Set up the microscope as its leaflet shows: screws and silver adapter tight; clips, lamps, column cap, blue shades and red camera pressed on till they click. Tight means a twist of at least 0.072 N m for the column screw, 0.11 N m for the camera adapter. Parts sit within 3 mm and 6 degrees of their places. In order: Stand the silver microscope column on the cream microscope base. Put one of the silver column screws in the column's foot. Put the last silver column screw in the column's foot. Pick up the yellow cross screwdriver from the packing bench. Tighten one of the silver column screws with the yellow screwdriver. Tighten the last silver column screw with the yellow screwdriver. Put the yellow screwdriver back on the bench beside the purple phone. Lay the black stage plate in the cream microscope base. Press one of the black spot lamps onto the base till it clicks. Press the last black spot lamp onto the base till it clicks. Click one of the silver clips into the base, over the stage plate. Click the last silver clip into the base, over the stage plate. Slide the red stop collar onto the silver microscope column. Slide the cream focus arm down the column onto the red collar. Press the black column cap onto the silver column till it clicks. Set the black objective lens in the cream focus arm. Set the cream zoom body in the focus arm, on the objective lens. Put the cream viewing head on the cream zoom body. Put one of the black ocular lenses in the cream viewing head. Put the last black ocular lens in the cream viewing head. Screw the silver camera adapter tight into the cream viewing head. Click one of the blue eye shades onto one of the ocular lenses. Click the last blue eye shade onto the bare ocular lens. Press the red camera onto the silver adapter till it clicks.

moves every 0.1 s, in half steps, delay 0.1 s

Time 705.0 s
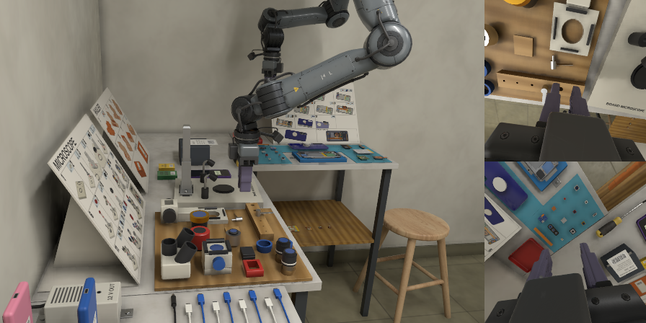C518 R532567675500600500467500406046e595487708 L508609517500600500486500599019e583508502

L539524463
L522514482500498500500
hold
hold
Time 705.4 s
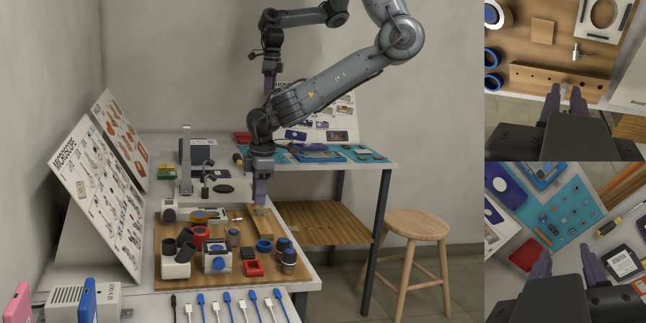C518 R532567675500600500467500406046e595487708 L514613512500600500484500599019e586506500

hold
hold
L499518498
L499536498
L500542500
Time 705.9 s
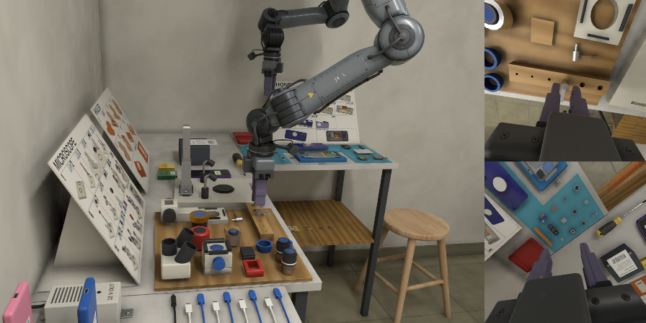C518 R532567675500600500467500406046e595487708 L514615512500600500484500599019e584507500

L501536502
L500522500
hold
hold
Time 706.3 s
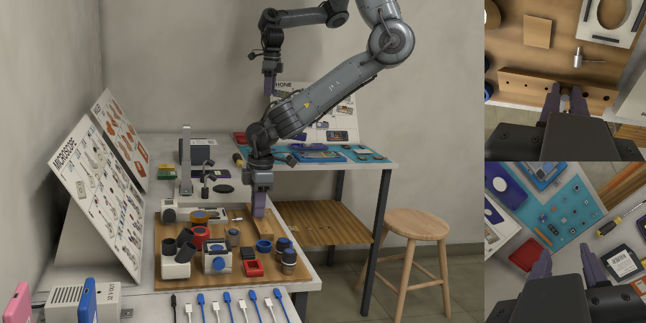C518 R532567675500600500467500406046e595487708 L514622512500600500484500599019e581509500

L500498500500500500481
hold
hold
hold
hold
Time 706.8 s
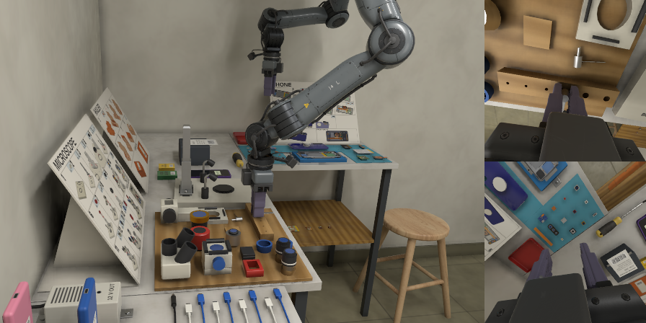C518 R532567675500600500467500406046e595487708 L514622512500600500484500599012e581509500

hold
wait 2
L501484502
L502470509
L503468529
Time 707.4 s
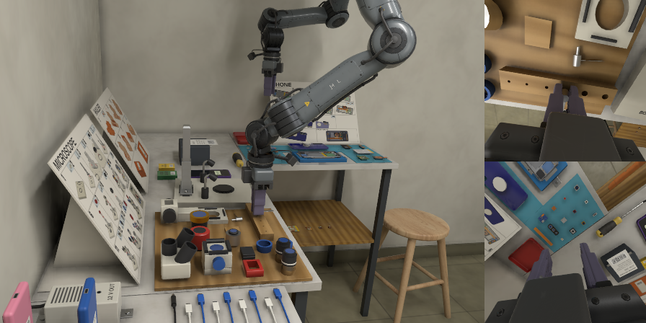C518 R532567675500600500467500406046e595487708 L514618513500600500484500599012e583508500

L502474553500502500500
L492476576
L479478589500502500500
L463484594500504500500
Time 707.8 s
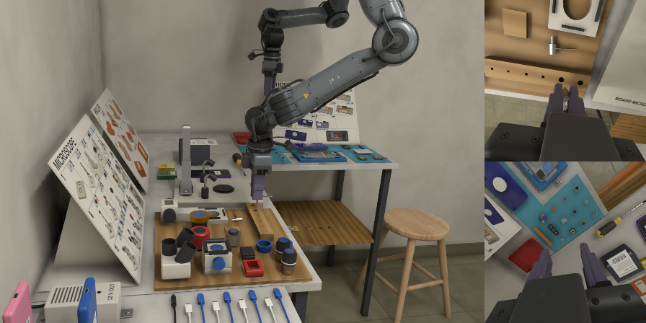C518 R532567675500600500467500406046e595487708 L513613525500600500485500599012e584508501

L452492593
L443500588500502500500
L437504585500502500500
L431510580500504500500
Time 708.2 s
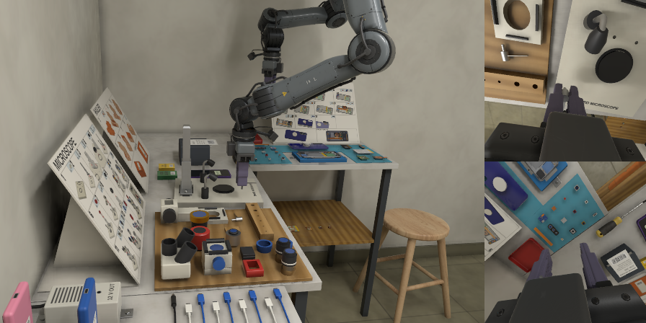C518 R532567675500600500467500406046e595487708 L501612545500600500488500599012e574513506

L427516575
L426522568502502499500
L427524559
L440520544500502500500
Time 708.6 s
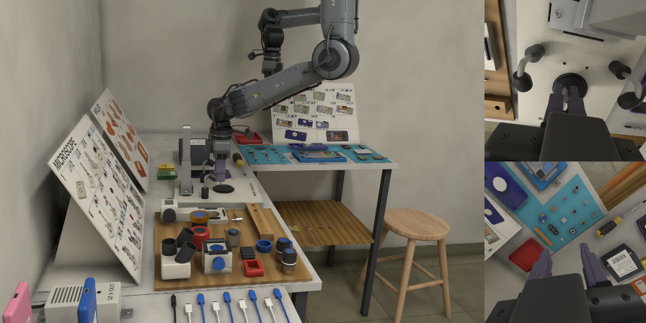C518 R532567675500600500467500406046e595487708 L483617562501600500490500599012e551519520

L457514530
L477510513
hold
hold
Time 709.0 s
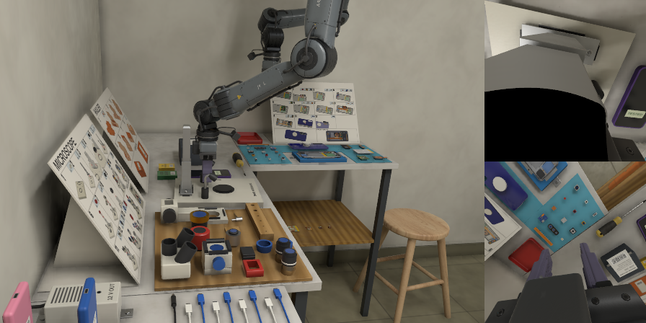C518 R532567675500600500467500406046e595487708 L477619566500600500490500600012e544519525

hold
hold
L500504500
L500510500
L501512502
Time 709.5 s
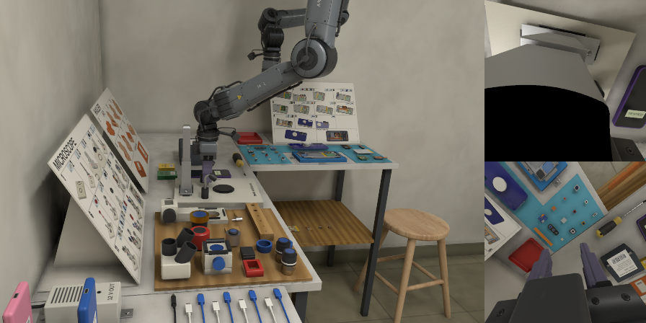C518 R532567675500600500467500406046e595487708 L477620566500600500490500600012e544519525

L501508502
L500506500
hold
hold
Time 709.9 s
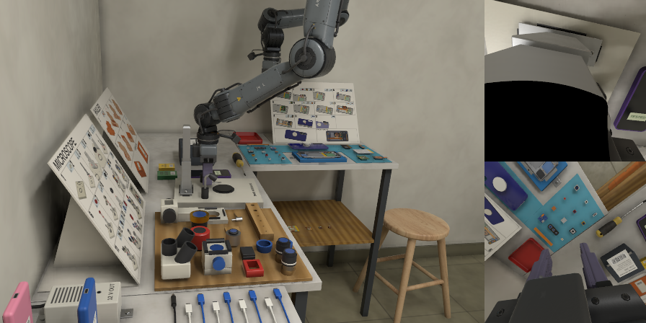C518 R532567675500600500467500406046e595487708 L477622566500600500490500600012e543519525

hold
L500508500
L500516500
L500516500
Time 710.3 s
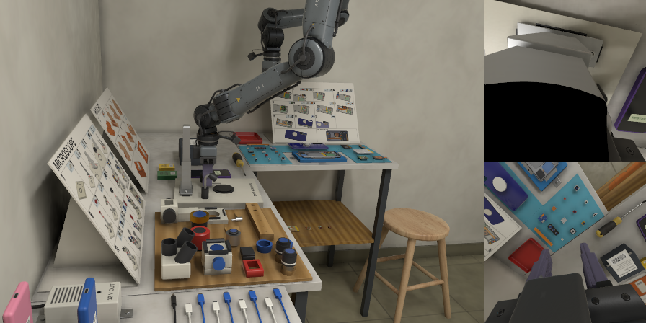C518 R532567675500600500467500406046e595487708 L477623566500600500490500600012e542519526

L500514500
L500514500
hold
hold
L500504500
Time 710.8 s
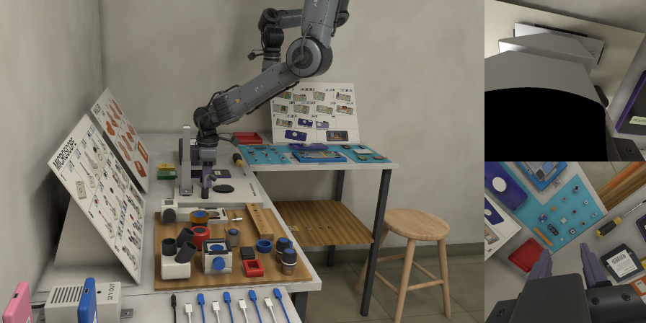C518 R532567675500600500467500406046e595487708 L477624566501600500490500600012e541519527

L500498500
L500496500
hold
hold
L500500500
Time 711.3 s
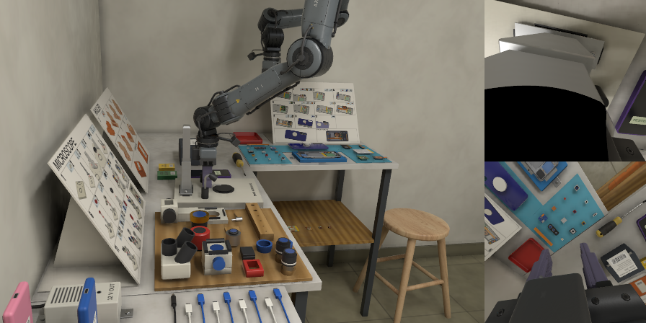C518 R532567675500600500467500406046e595487708 L477624566500600500490500600012e542519526

hold
hold
hold
L500500500500500500510
L500500500500500500506
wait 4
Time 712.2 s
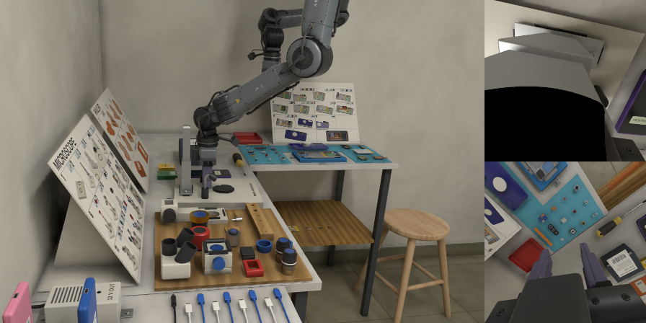C518 R532567675500600500467500406046e595487708 L477624566500600500490500600018e542519526

hold
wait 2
L500476500
L500450500
L500430500
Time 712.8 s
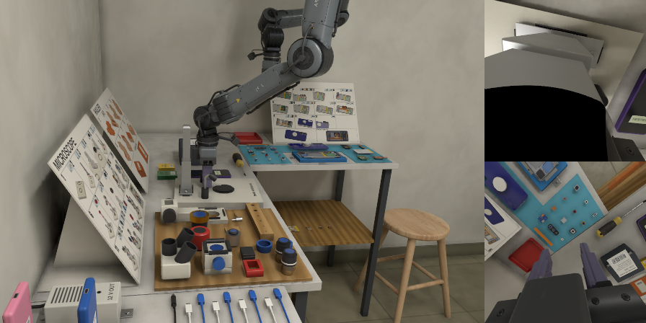C518 R532567675500600500467500406046e595487708 L477622566500600500490500600018e543519526

L500416500
L498406501
L500404500
L500404500
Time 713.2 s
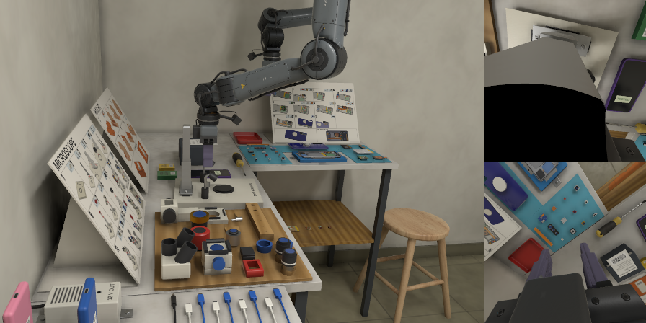C518 R532567675500600500467500406046e595487708 L477601566500600500490500600018e552519521

L500404500
L498408501
L500414500
L500430500
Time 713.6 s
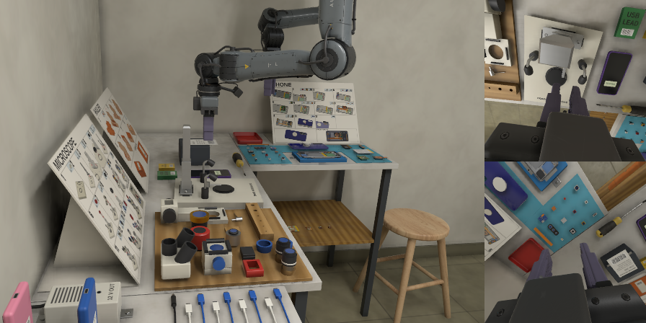C518 R532567675500600500467500406046e595487708 L477583566500600500490500600018e555519521

L500450500
L498474501
hold
hold
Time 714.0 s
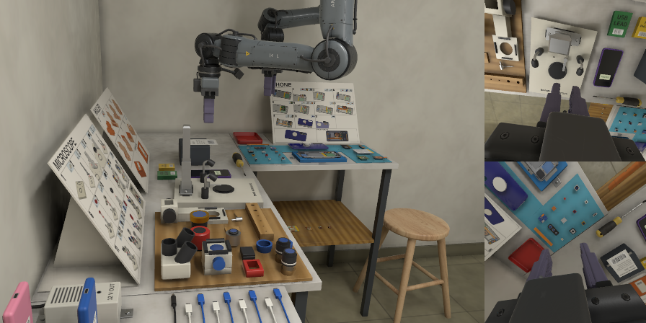C518 R532567675500600500467500406046e595487708 L477572566500600500490500600018e556519521

hold
B501500503
B503502512
B507504525
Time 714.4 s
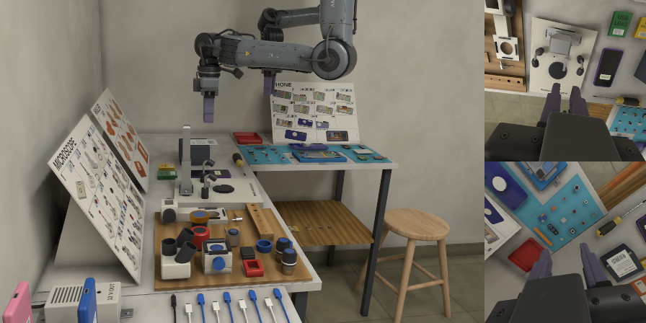C518 R530567675500600500468500405046e593487708 L477572565500600500489500599018e556519521

B510506539
B513507551
B515509560
B516510567
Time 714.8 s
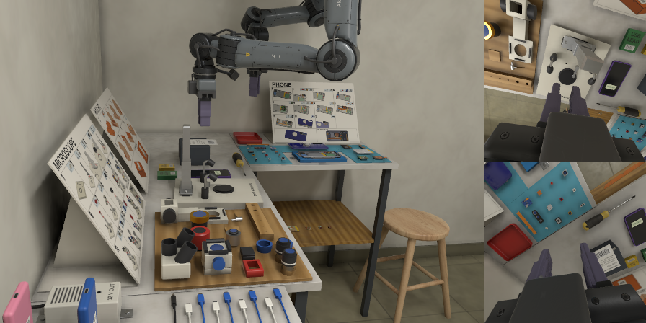C518 R511567665500600500482500402046e568487708 L474572549500600500474500597018e559519517

B518511572
B518511574
B518511573
B518511570
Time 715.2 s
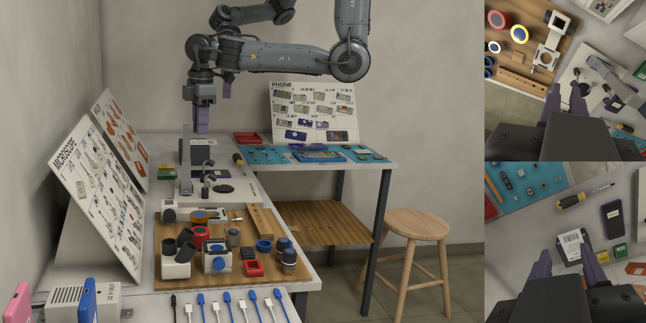C518 R484567646500600500504500400046e531487700 L474572524500600500454500589018e564519512

B516510565
B514509558
B512507548
B509505536
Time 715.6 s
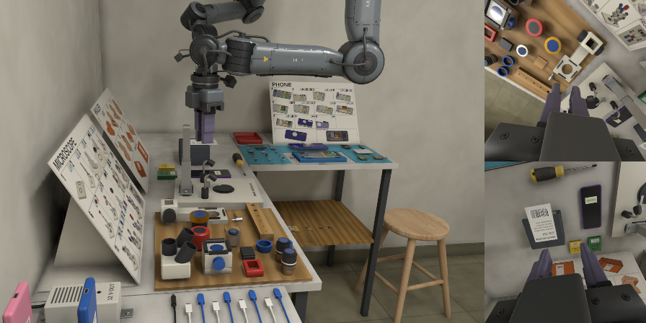C518 R467567626500600500522500403046e503487688 L479572505500600500439500579018e569519509

B506503523
B502501510
hold
hold
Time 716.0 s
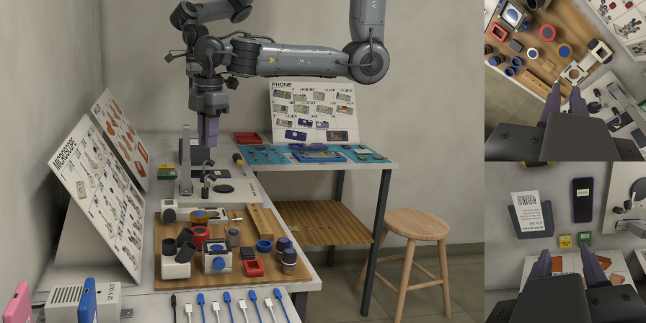C518 R463567621500600500526500404046e496487684 L480572501500600500435500576018e570519509

hold
hold
L498500501
L491498505500504503500
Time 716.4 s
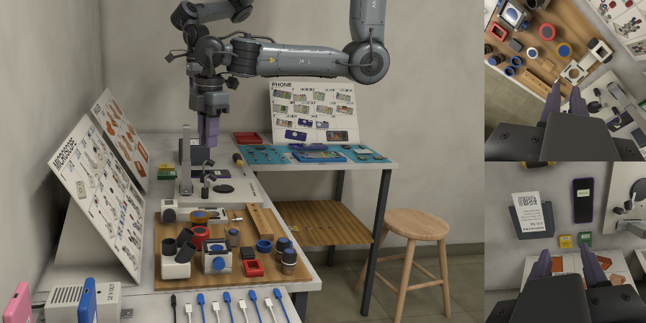C518 R463567621500600500526500404046e497487684 L480572501500600500435500576018e570519508

L476496515498510507500
L459492526494516512500
L445490537493524516500
L434488549492532519500
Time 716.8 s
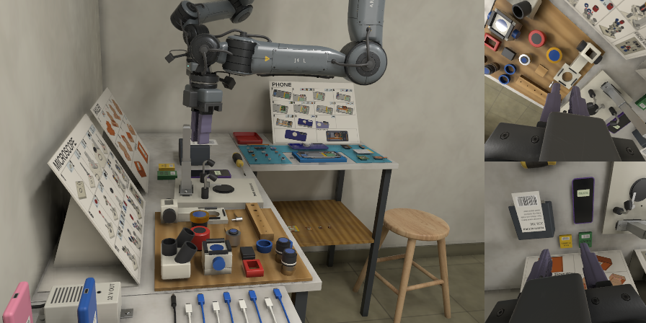C518 R463567621500600500526500404046e497487684 L472570506492600497445498584018e567519504

L430486562492538522500
L433488576492544525500
L441492586493548526500e455494457
L454500592493554523500e450490451
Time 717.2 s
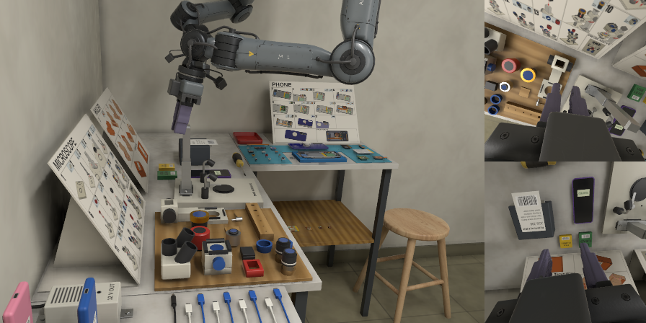C518 R463567621500600500526500404046e497487684 L457568522473596496475497597018e557519495

L474512591494558518500e448486449
L497528585496558514500e451482447
L521544570495558507500e453478443
L545558549493556501500e455474444
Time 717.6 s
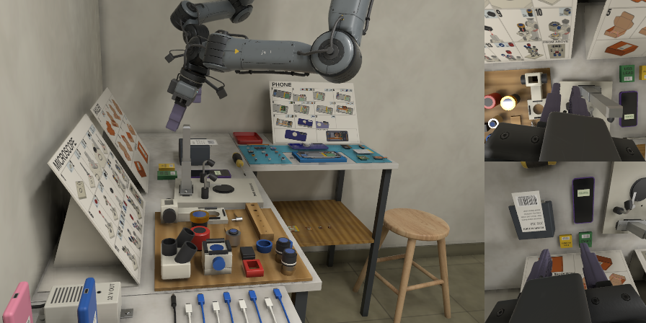C518 R463567621500600500526500404046e497487684 L455574540463593504518503598018e546515483

L561568525492552494500e459470443
L576576495491548486500e463468445
L584578467492544481500e467466447
L588574446490536478500e471466452
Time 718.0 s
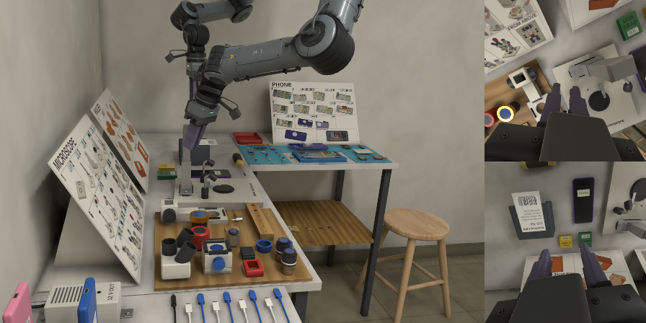C518 R463567621500600500526500404046e497487684 L471590540474596510552506585018e537508471

L587564432488528476500e473466457
L580554424488522476500e477470462
L569544423490516478500e482474468
L557532430491512479500e485478476
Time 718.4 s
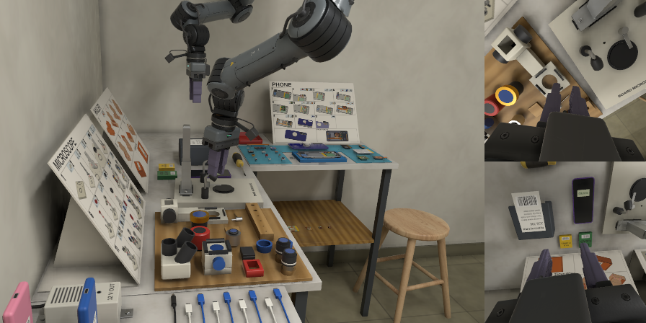C518 R463567621500600500526500404046e497487684 L488602524492600504567503574018e533501462

L544520446492508484500e489482483
L528512464494504489500e494488489
L515506483
hold
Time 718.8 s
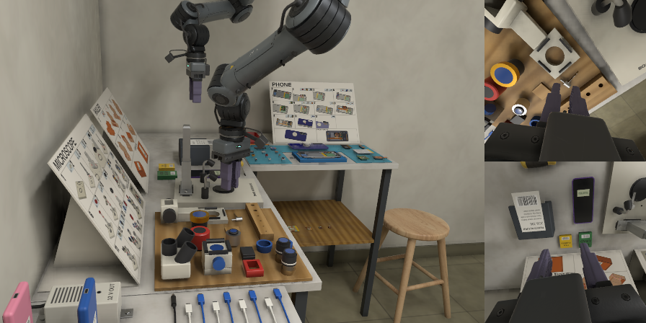C518 R463567621500600500526500404046e497487684 L495605516500600500570500571018e532498459

L500500500
hold
hold
L503506503500508500523
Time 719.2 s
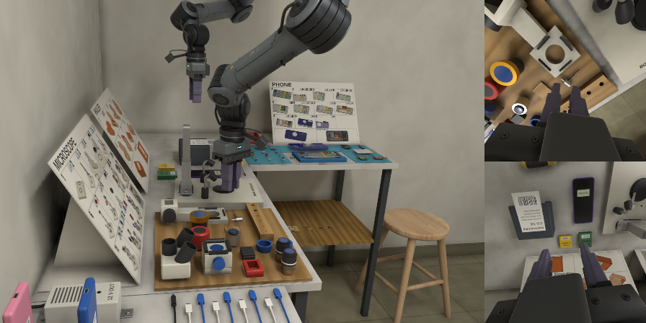C518 R463567621500600500526500404046e497487684 L495605516500600500570500571018e532498459

L505512506500518500500
L506516508500524500500
L509518508500528500500
L510520510500532500500
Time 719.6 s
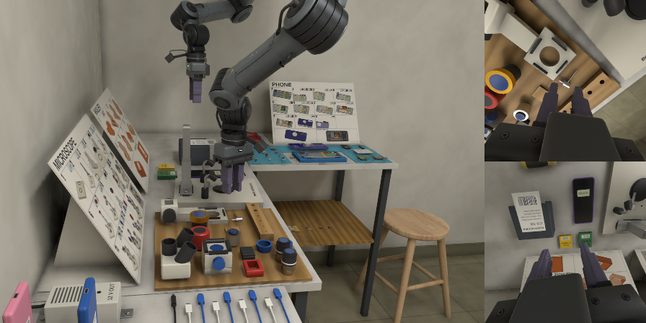C518 R463567621500600500526500404046e497487684 L497608517500600500581500558039e530498461

L509522511500534500500
L509522508500532500500
L510520510500530500500
L508516506500524500500
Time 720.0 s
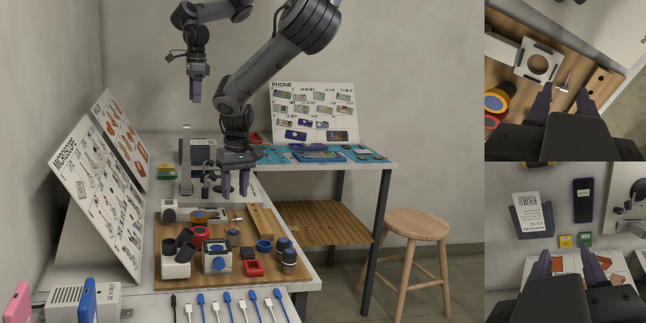C518 R463567621500600500526500404046e497487684 L499613519500600500593500537041e528499463

L505512506500516500500
L503506503500508500500
hold
hold
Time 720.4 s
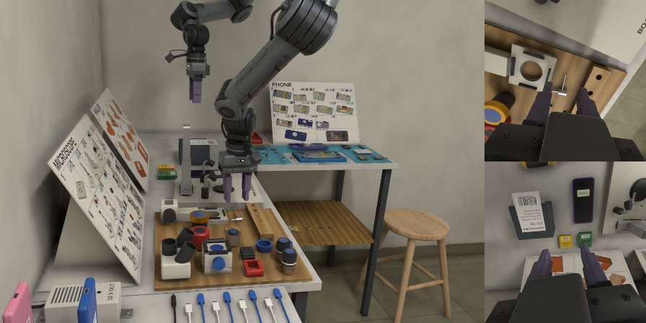C518 R463567621500600500526500404046e497487684 L499615520500600500596500530041e527499465

hold
hold
L500500500500500500474
hold
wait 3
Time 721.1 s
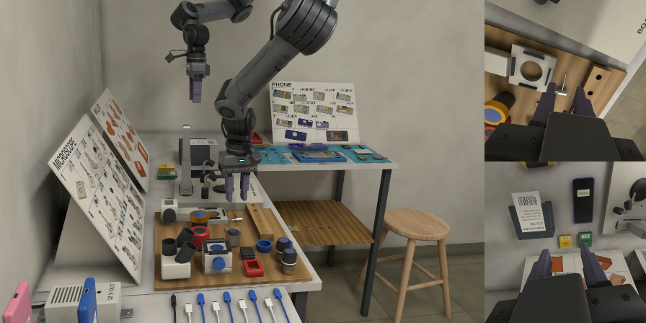C518 R463567621500600500526500404046e497487684 L499615520500600500596500530016e527499465

hold
L500510500
L497528500
L498538501
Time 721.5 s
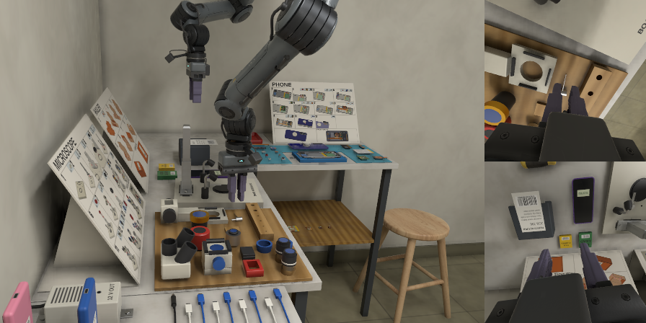C518 R463567621500600500526500404046e497487684 L499616520500600500595500530015e527500466

L500538500
L500536500
L499534498e494508521
L498526501
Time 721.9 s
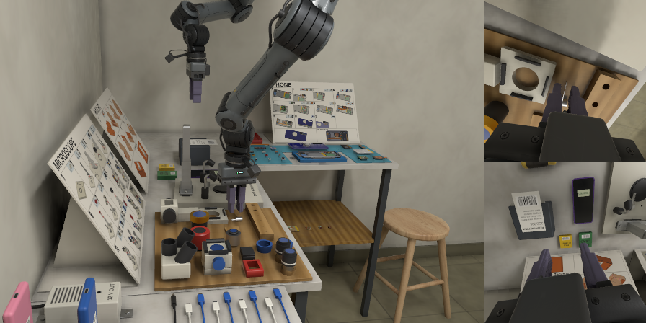C518 R463567621500600500526500404046e497487684 L499625520501600500595499530015e526503472

hold
hold
hold
L499500498501500502486
